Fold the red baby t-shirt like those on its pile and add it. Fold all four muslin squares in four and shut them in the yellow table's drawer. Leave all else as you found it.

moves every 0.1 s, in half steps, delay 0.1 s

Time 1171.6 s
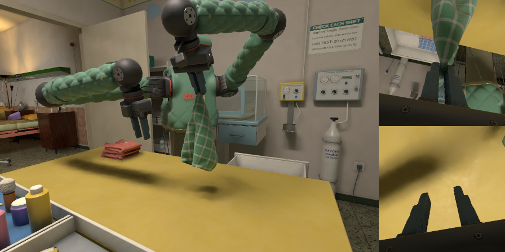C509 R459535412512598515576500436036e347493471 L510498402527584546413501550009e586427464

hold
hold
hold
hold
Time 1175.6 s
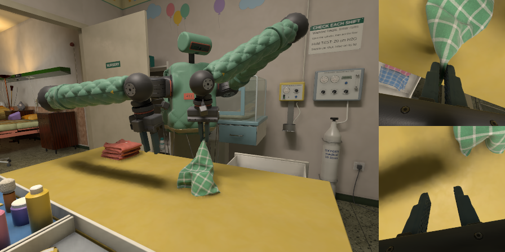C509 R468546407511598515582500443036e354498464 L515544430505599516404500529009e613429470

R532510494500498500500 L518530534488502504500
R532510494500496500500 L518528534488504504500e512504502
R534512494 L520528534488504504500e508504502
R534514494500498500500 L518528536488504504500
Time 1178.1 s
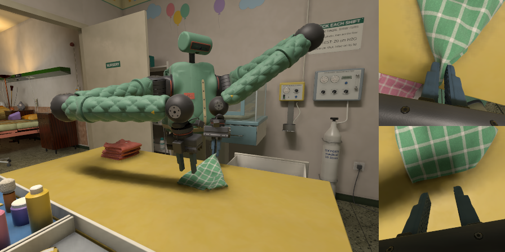C509 R498563405510598516586500450036e377507448 L528566454492598485410500543009e634437477

R510538530
R508538526
R506536522
R504530514
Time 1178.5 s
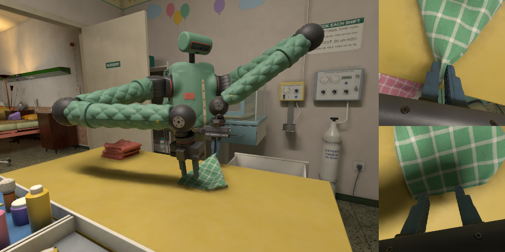C509 R500572411510598516586500450039e377511449 L528566454492598485410500543009e634437476

R504524510
R502516508
R502506504
hold
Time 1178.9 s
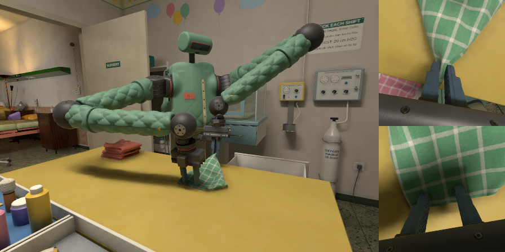C509 R500578413510598516586500450039e377514449 L528566454492598485410500543009e634437476

hold
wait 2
R502500502
R502502504
R502502504
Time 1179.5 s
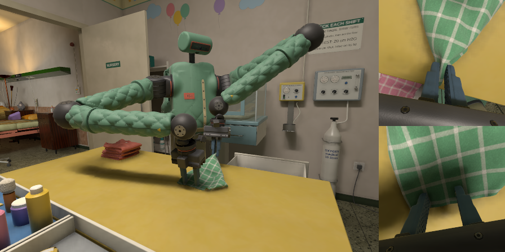C509 R500578413510598516586500450039e377514449 L528566454492598485410500543009e634437476

R502500502500500500490
R502500502500500500490
R502502504
R502502504500500500503
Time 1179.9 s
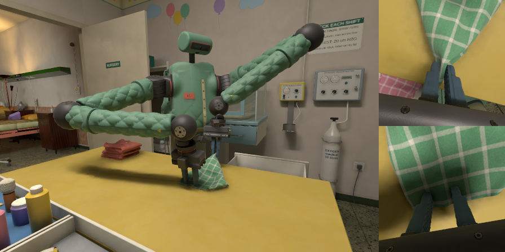C509 R500579414510598516586500450029e378515449 L528566454492598485410500543009e634437476

R502502504500500500496
hold
R500502502
hold
R500502502500500500493
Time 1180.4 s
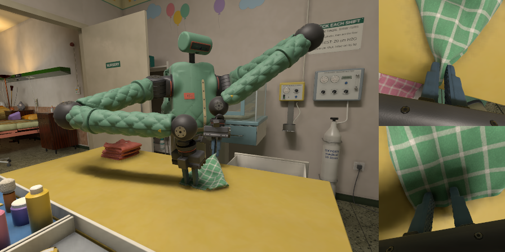C509 R500579414509598516586500450025e378515449 L528566454492598485410500543009e634437476

hold
R502502502
hold
R502502502500500500493
hold
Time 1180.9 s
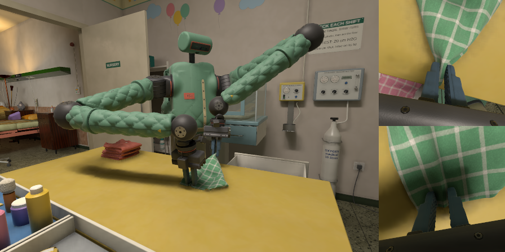C509 R500579414509598517586500450018e378515449 L528566454492598485410500543009e634437476

hold
hold
R502502502498500500494
R502502502498500500494
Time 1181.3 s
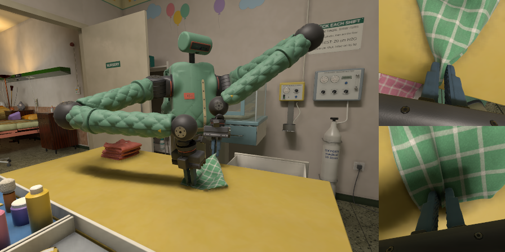C509 R500579414509598517586500450004e378515449 L528566454492598485410500543009e634437476

hold
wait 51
R500492504 L502496502
R500480502 L502492502
R500464502502500498495 L500486504498502500500
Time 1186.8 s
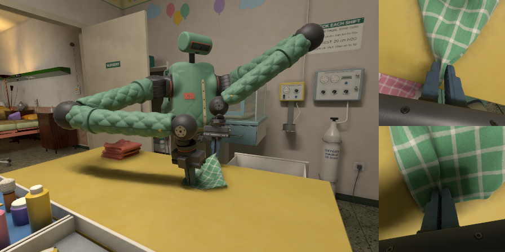C509 R500578414509598516586500450002e378515449 L529566454492599485410500543009e634437477

R502452502 L500482506498504500500
R500448502 L500478508500506500500
R500448502 L500474506
R500452502 L498472504500504500500
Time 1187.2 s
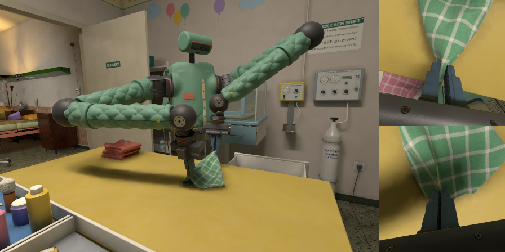C509 R500569413510598517586500450002e377512449 L528562455492598485411500546009e634435478

R498450500 L498468504500504500500
R498450500 L498464504500506500500
R498450500 L496462506e500480510
R498450502e506480492 L496462506498504500500
